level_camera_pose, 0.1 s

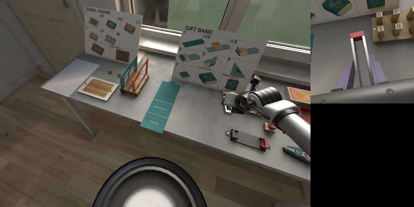R 323 500 389, 5 81 59, 97 9 -21, 29. Base. Camera 616, 0 79 61, 100 0 0
R581625347505581559597509479029 B500500500

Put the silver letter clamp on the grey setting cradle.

R584625343518582555589511455000
